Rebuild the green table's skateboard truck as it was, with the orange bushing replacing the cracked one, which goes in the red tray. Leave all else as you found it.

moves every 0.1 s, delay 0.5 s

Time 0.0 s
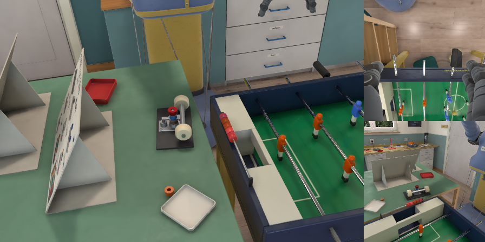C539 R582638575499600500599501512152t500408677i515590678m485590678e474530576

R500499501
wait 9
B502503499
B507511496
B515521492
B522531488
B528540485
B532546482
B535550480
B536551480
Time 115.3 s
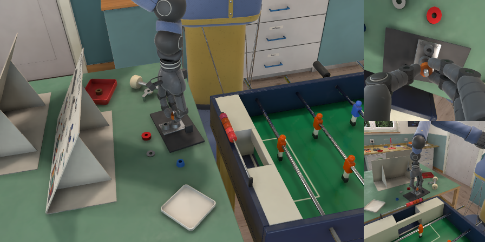C539 R478684490498600503448496585012t500482676i515516678m485519678e401550546

R501503501
R501502501
R501502501
R500502501
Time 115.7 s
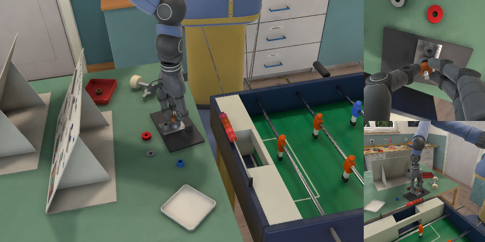C539 R478687490498600503448496585012t500482676i515516678m485519678e401551546

R500502501
R501501501
R501502501
R501503501
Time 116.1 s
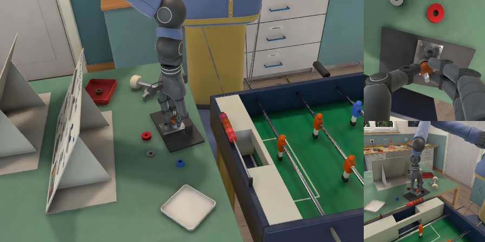C539 R478688490498600503448496585012t500482676i515516678m485519678e401552545

R501504501
hold
R501504501
R501499501
hold
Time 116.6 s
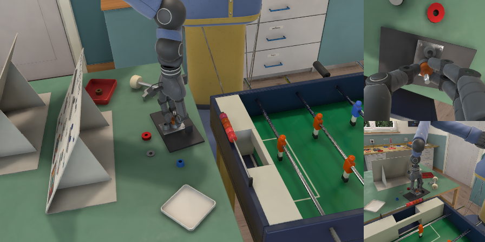C539 R478689490498600503448497585012t500482676i515516677m485518678e401553545

hold
hold
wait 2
Rt500508497i500494498m500492497
R501500501500501500500t500501500i500499500m500499500
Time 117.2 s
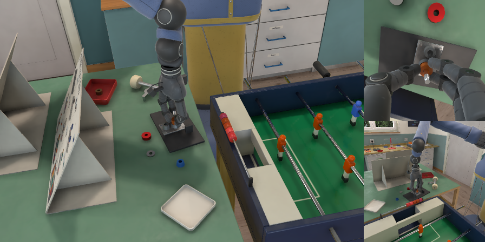C539 R478689490498600503448497585012t500482676i515516677m485518678e401553545

Rt500499500i500501500m500501500
Rt500498500i500502500m500502500
Rt500497500i500503500m500503500
R501498501t500493500i500508500m500507500
R501491501t500484500i500517500m500515500
R501483501t500478500i500522500m500521500
R501475501500499501500t500475500i500526500m500525500
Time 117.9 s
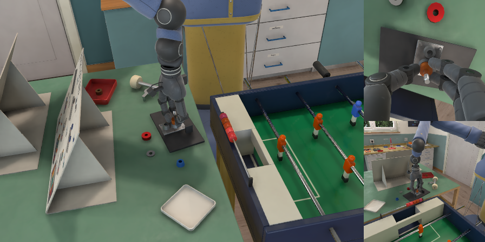C539 R478689490498600503449497586016t500480677i515517678m485520678e401553545

R501471501t500479500i500522500m500521500
R501472502500501500500
R498476505501503500500i500507500
R494483513501507501500e492492509
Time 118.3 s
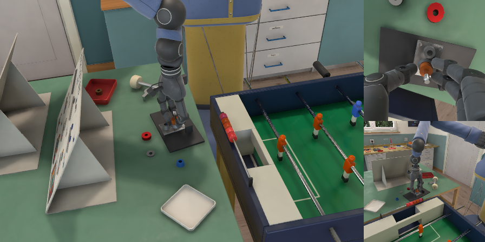C539 R478687490499600503449497586039t500468677i515529678m485531678e401551546

R491490521500511501500e484496512
R487494527500515500500e477501515
R485496530501517500500
R486499530501518500500
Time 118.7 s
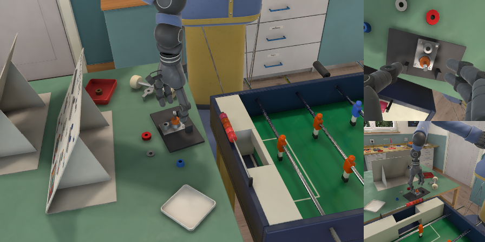C539 R478675491498600503450496586088t500444677i515554678m485555678e399545549

R487500528501518500500
R487500528501517500500
R487501528501517500500
R487502527501518500500e479507516
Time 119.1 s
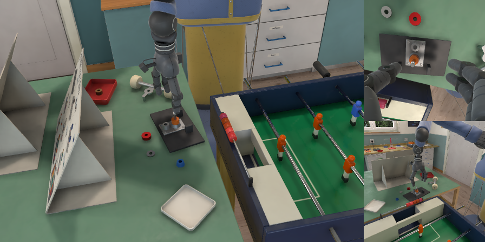C539 R472672501498600504469496595089t500444677i515555678m485555678e391544556

R487502526501517500500e480506516
R487502527501517500500e479509517
R487503528501517500500e477510519
R487505528501517500500e476511520
